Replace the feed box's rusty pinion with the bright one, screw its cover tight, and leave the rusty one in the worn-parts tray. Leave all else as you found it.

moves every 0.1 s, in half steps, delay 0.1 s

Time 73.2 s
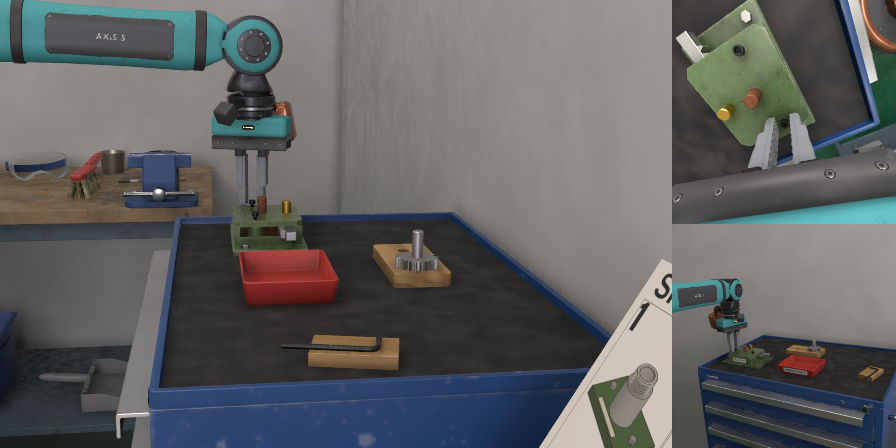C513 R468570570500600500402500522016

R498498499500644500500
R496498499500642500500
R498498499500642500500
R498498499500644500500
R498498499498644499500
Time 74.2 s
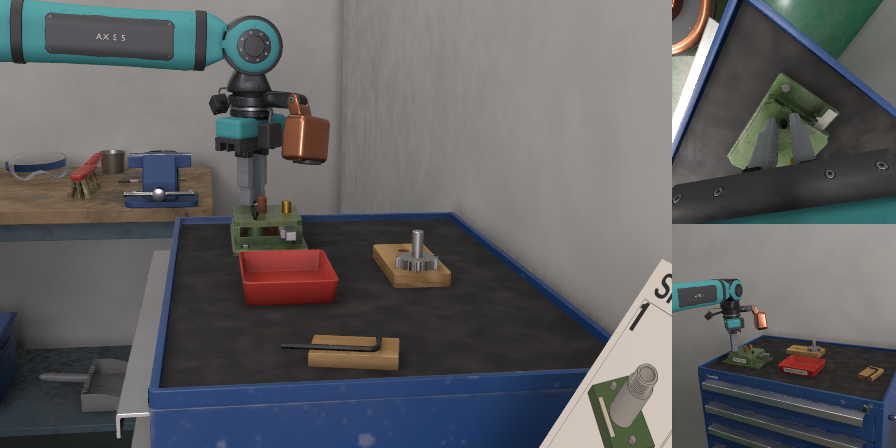C513 R468570570500600500565500576016

R498496499498644499500
R498496499500644500500
R498498499500644500500
R498498499500644500500
R498498499499642502500
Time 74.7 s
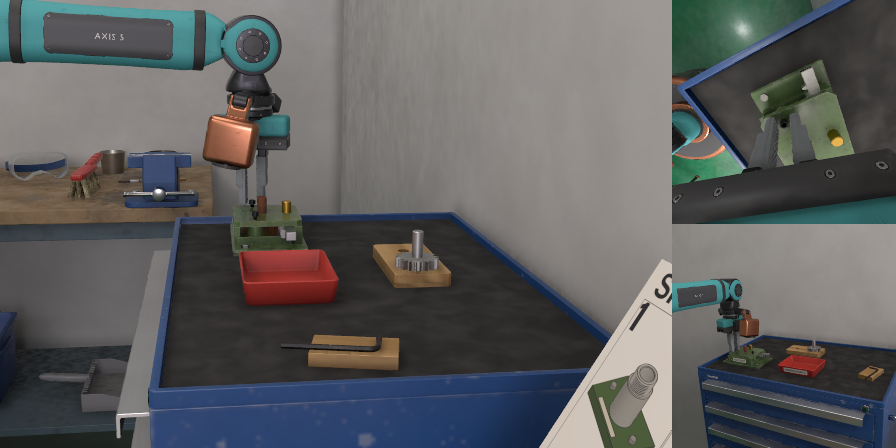C513 R468570570500600500599500483016

R498498501499642502500
R498498499500636500500
R498498499500598500500
R498498499500546500484
R498498499502474501500
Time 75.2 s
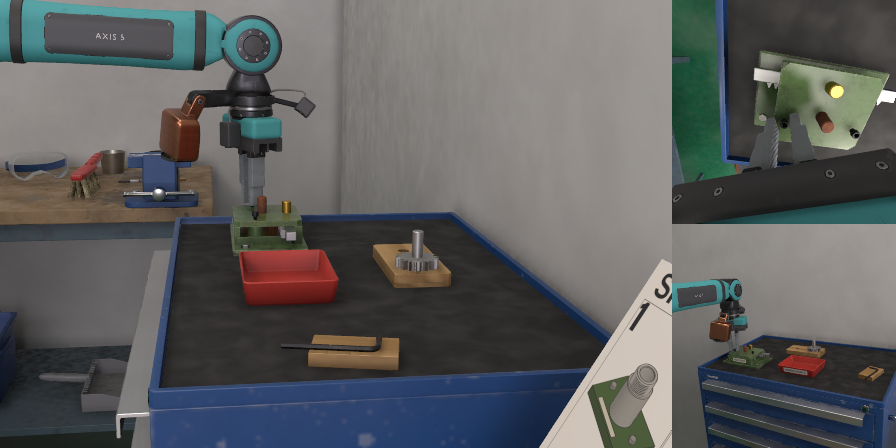C513 R468570570500600500548499412016

R498498501502418501500
R498498501500380500500
R498498501500366500500
R498498501500362500500
R498498501500364500500
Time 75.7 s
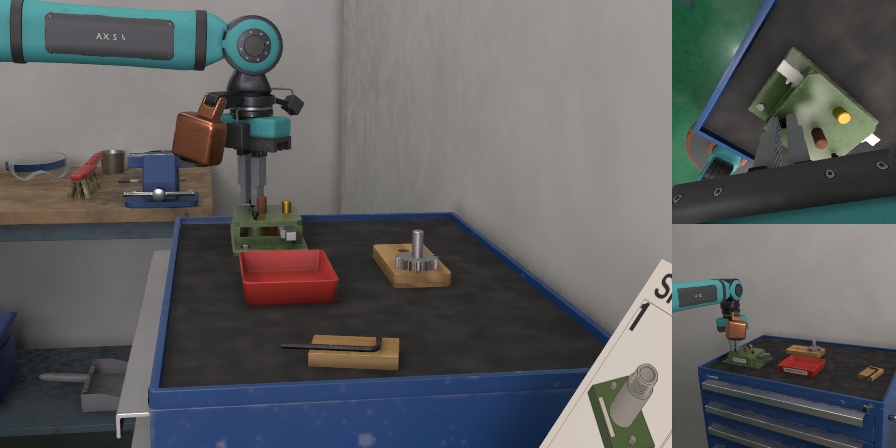C513 R468570570500600500590500457009

R498498501501362498500
R498498501501362498500
R498498501501362498500
R498498501501362498500
R498498501500362500500
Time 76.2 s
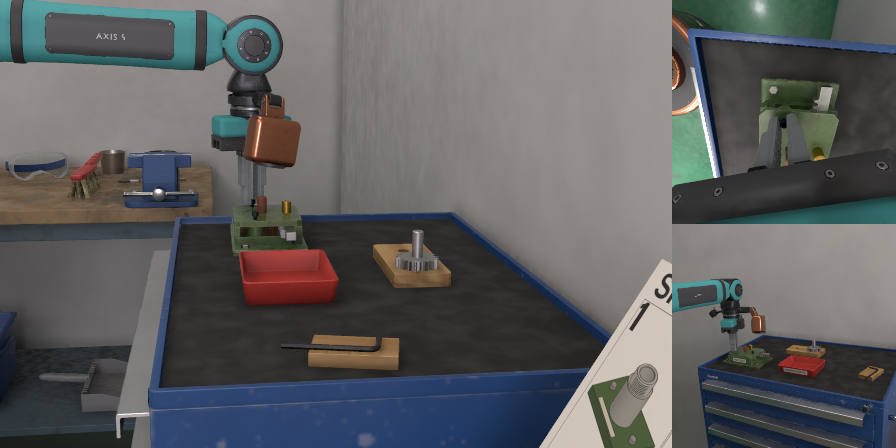C513 R468570570500600500586500552009

R498498501500362500500
R498498501500364500500
R498498501502364501500
R498498501502364501500
R498498501502362501500
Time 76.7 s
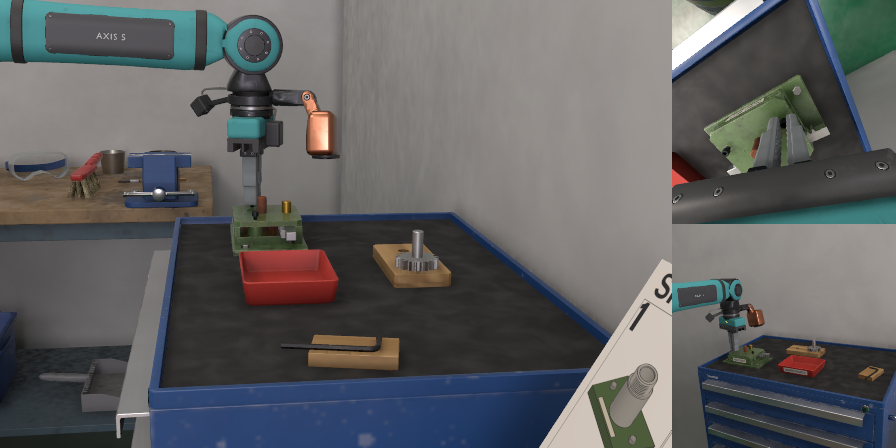C513 R468570570500600499504501600009

R498498499501362498500
R498498499501362498500
R498496499500362500500
R498496499500362500500
R498496499499362502500
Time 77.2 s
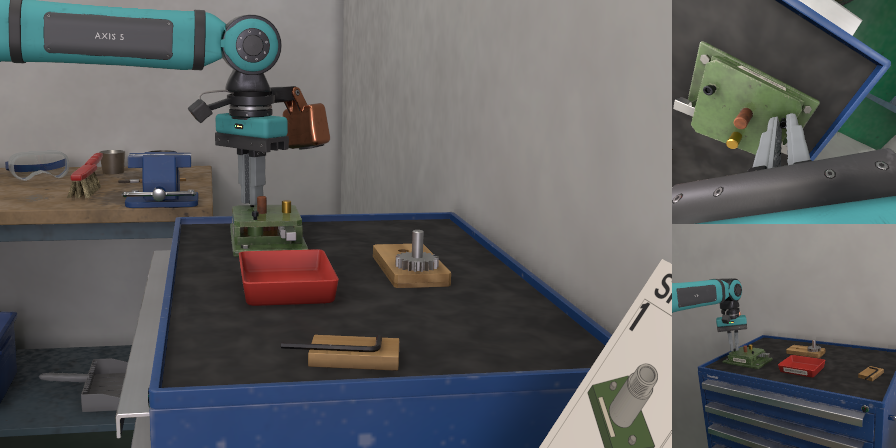C513 R468570570501600499419501558009

R498498499502362501500
R498498499499362502500
R498498499500370500500
R498494501500406500500
R498492501
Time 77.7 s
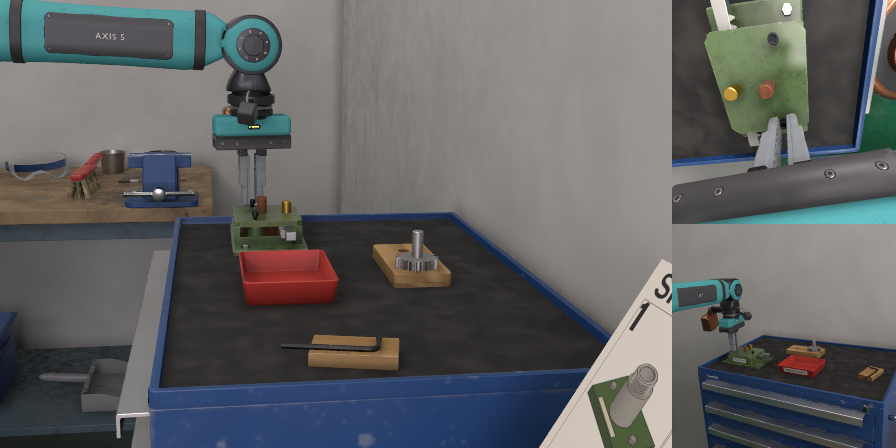C513 R468570570500600500406500466009

R498492499
hold
R498496499
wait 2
R498500499
R498504499500500500510
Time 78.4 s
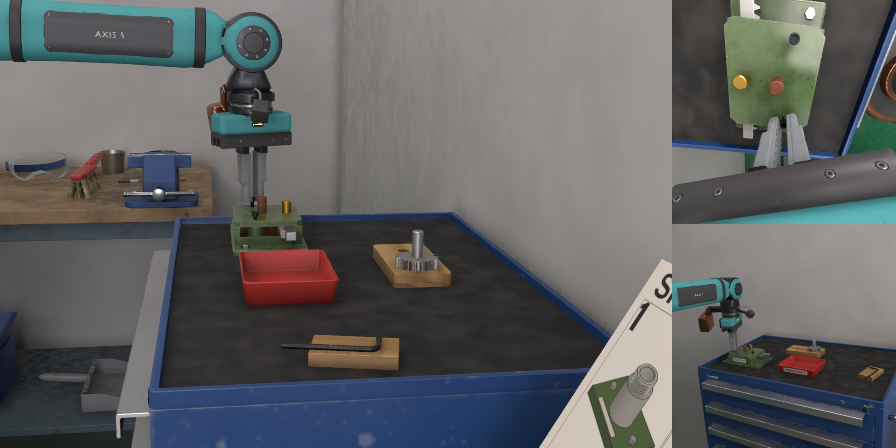C513 R468569570500600500411500454009

R498504499500500500507
hold
hold
R498498499500502500500
R498496499500514500500
R498496499500526500540
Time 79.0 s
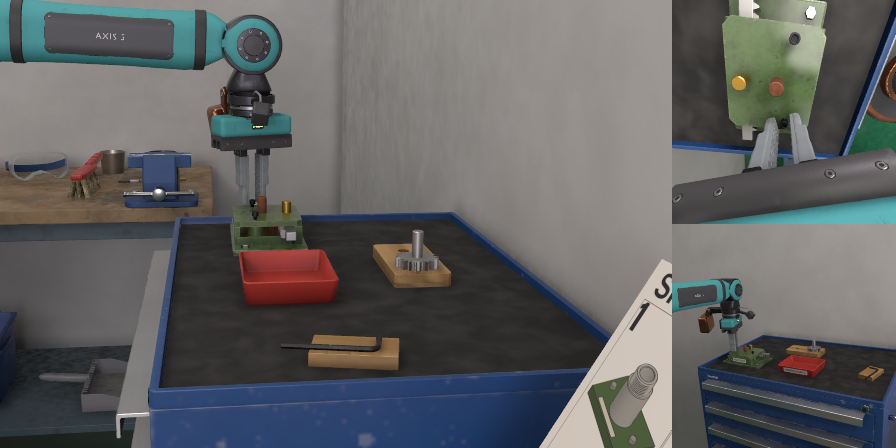C513 R468570570500600500411500454016

R504498501500530500540
R508498502500528500540
R514498502500526500540
R518498503500528500540
R518498503500528500524
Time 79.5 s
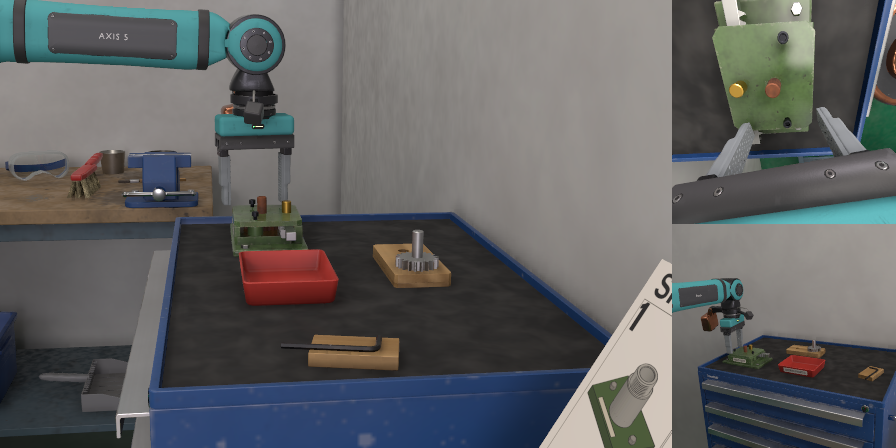C513 R469570570500600500404500471087

R517498499500524500500
R512496481500516500500
R508496459
R507498446
R505502445
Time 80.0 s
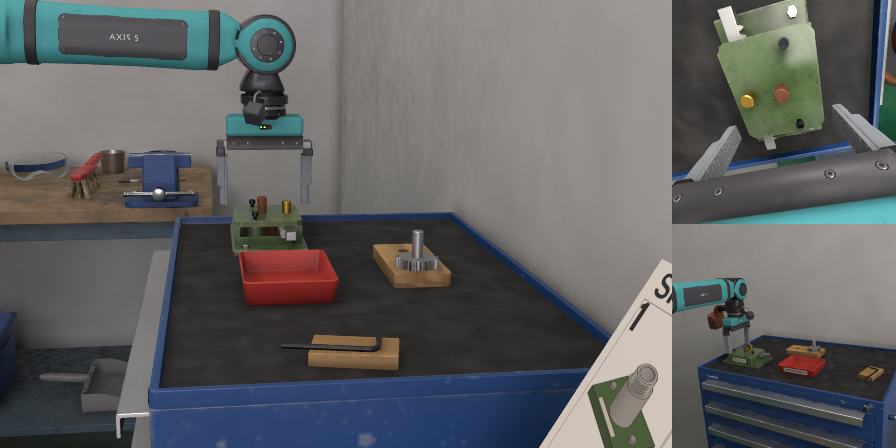C513 R473570568500600500401500486110

R503510459
R501518475
R499516487
hold
hold
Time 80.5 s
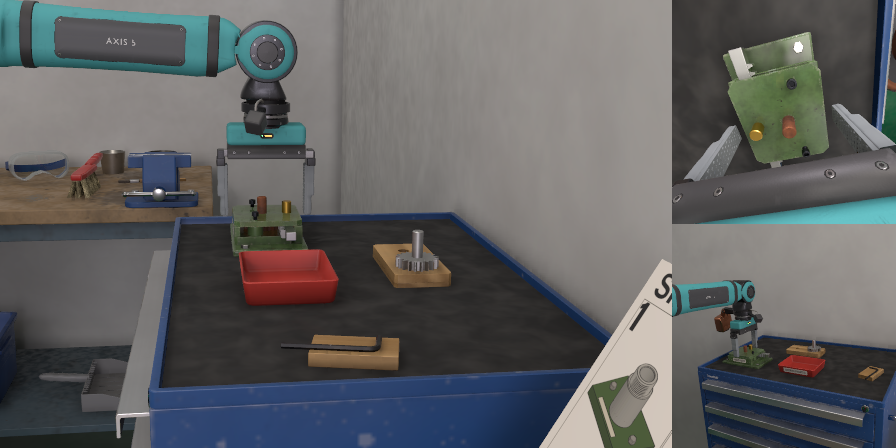C513 R474572560499600500401499486110

hold
R498498501501500498460
R498498501501500498460
R498496501500500500460
R498496501500500500490
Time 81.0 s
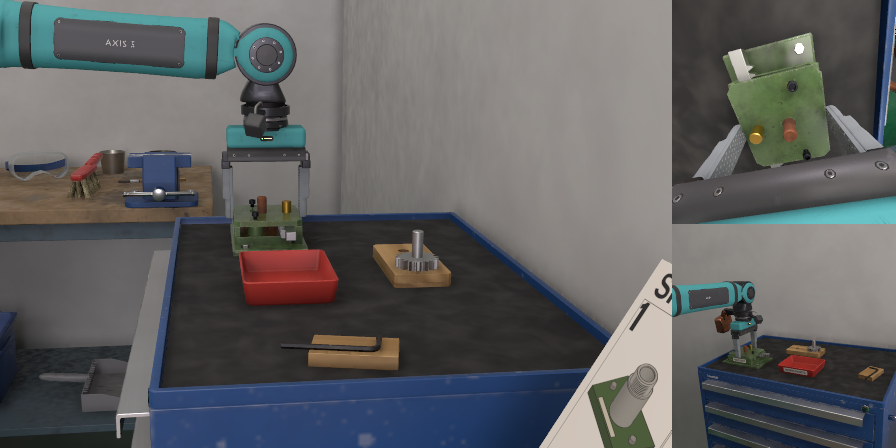C513 R474573560500600500401500486096

R498496501500500500490
R498496499500500500490
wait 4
R498496501
hold
hold
R498490501
R498484499
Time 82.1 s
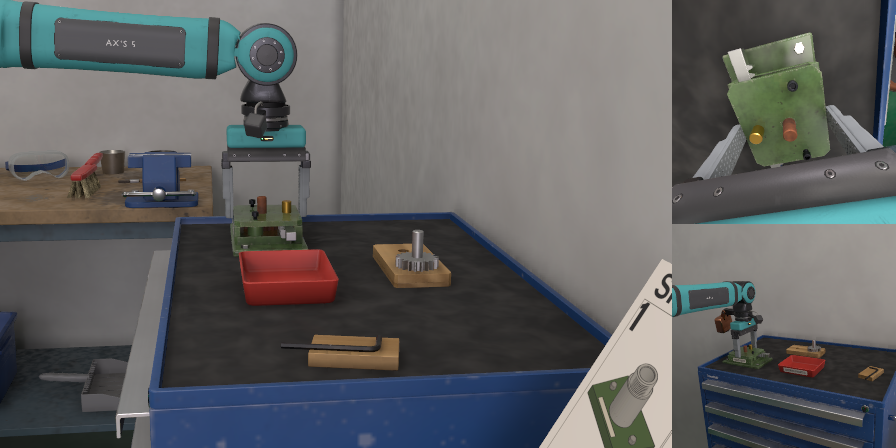C513 R474573560500600500401500486096

R498478499
R498476499
R498480499
R498484501
R498488501
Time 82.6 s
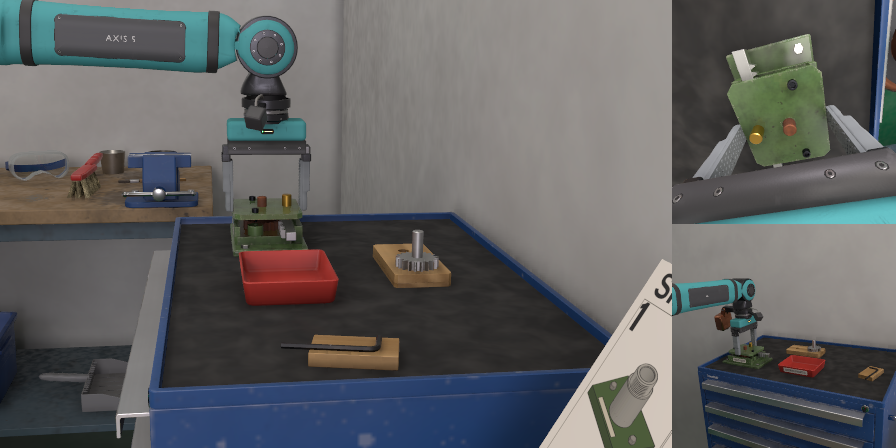C513 R474570560500600500401500486096

hold
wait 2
R498486499
R498478499
R498466499
R498458499
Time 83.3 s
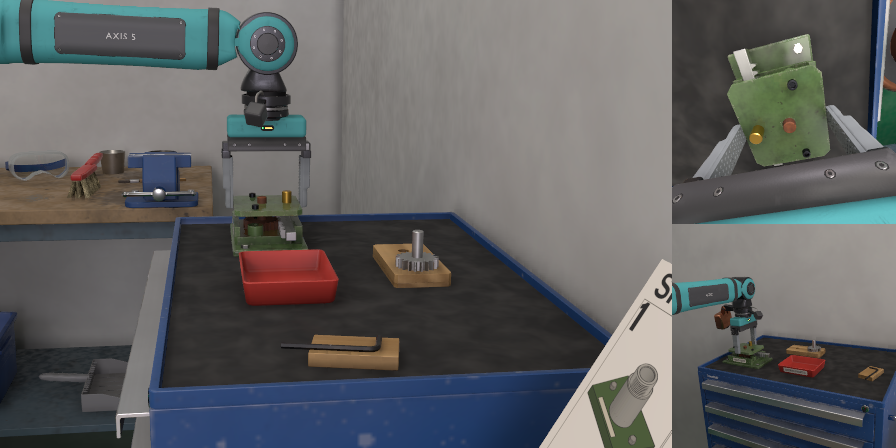C513 R474569560500600500401500486096

R498452499
R499450502
R509454505
R521460508
R542474512
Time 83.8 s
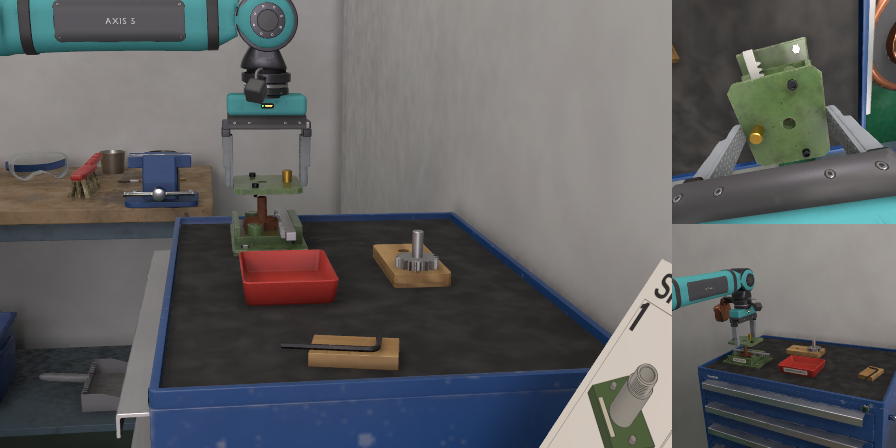C513 R474560560500600500401500486096

R562486518
R580494525
R594498529
R603498532
R607500533
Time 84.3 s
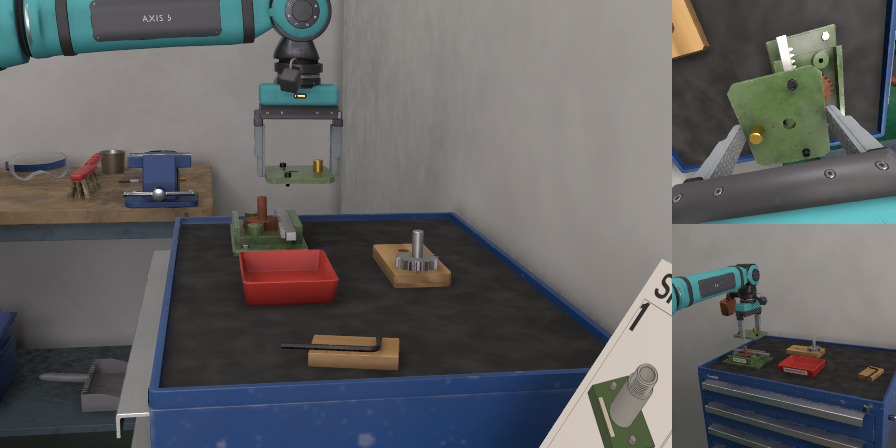C513 R487558564499600500401499486096

R601514531
R590532528
R563554520
R536566512
R513570506
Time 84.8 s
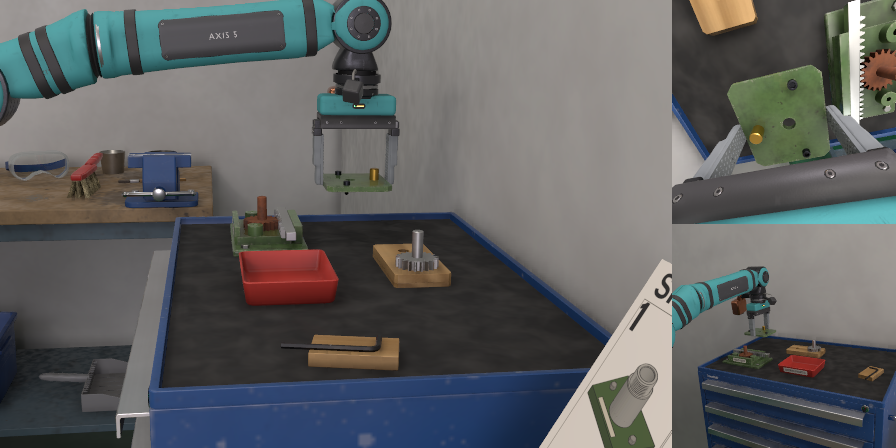C513 R508563570499600500401499486096

R501566502
R498556501
R498546499
R498534499
R498524499
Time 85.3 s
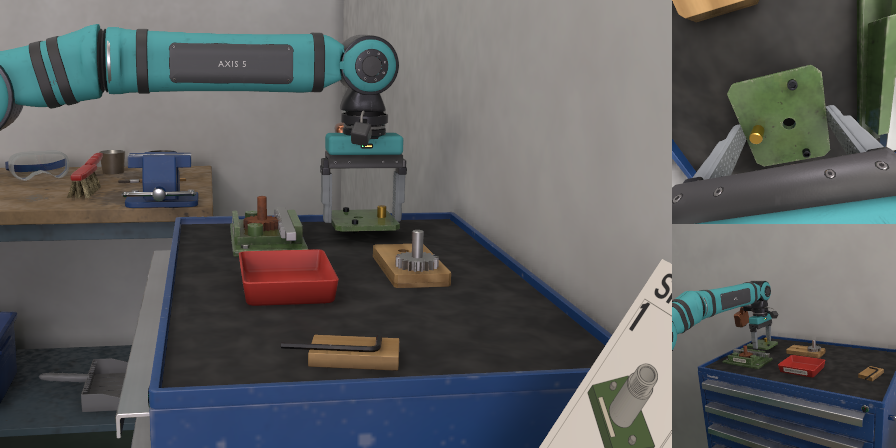C513 R510578571500600500401500486096

R498514501
R496506501500500500514
hold
R498498499
hold
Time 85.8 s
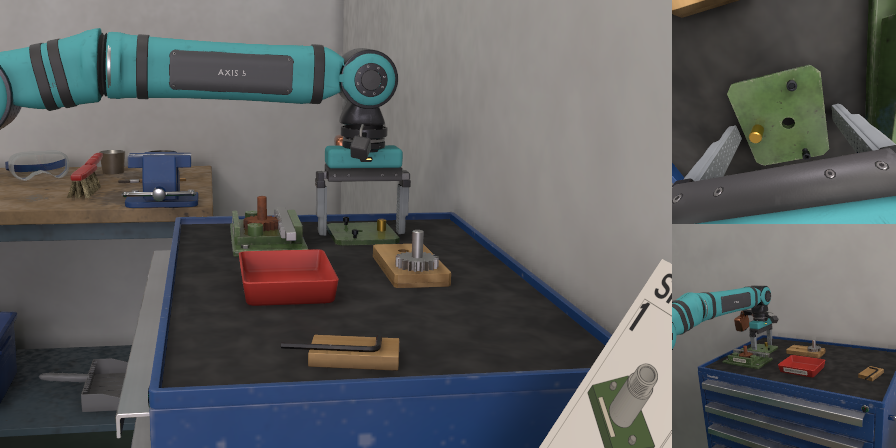C513 R509581571500600500401500486110

hold
hold
hold
R498470501
R498442501
R496406501499502498500
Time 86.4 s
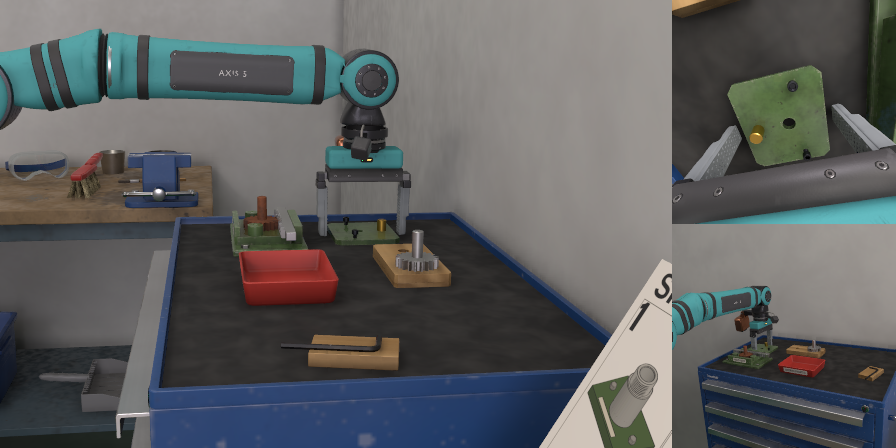C513 R510581571499600500401499486110

R490392497499508496460
R471404492501532488460
R448428485506558479460
R429458480513580470460
R419478479516590465472
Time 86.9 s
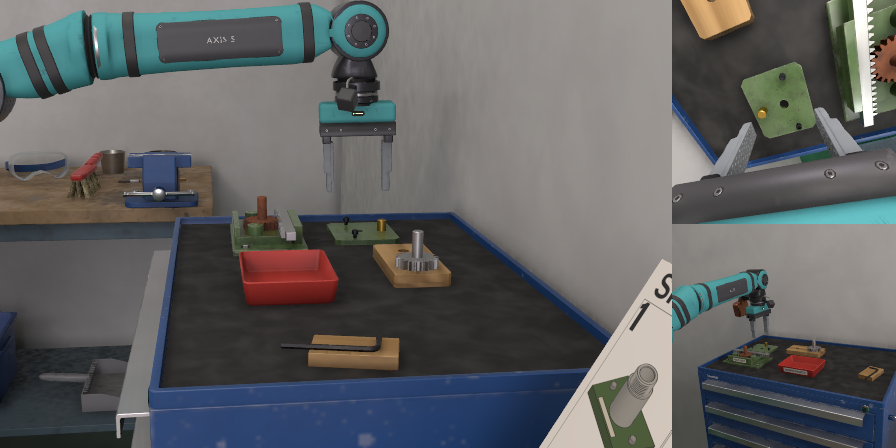C513 R506563570505600500400505500064

R419494479523592465500
R419498479526592466500
R419498477530590467500
R419498477534590468500
R419498477540588468500
